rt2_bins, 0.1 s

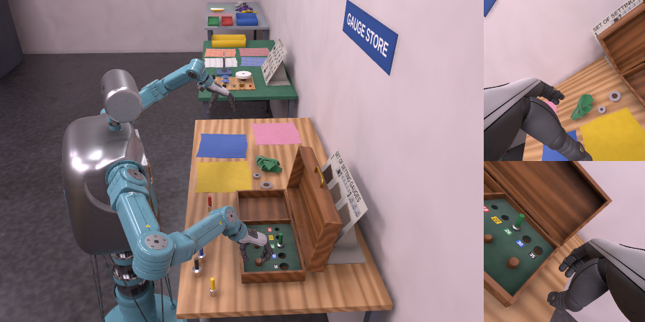R 407 -400 156, 0 0 -100, 98 -21 0, 40, tips 15 19 124, 21 75 125, 4 74 125. L 507 275 383, 0 0 -100, -100 0 0, 96, tips 15 12 123, 21 -106 124, 4 -106 125. Base. Camera 38 -1281 1143, 29 79 -53, 94 -34 0

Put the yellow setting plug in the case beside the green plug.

0 128 128 128 128 128 128 148 128 128 128 128 128 128 128 128 128 128 128 128 128 128 128 0 128 128 128 128 128 128 128 128 128 125 132 117
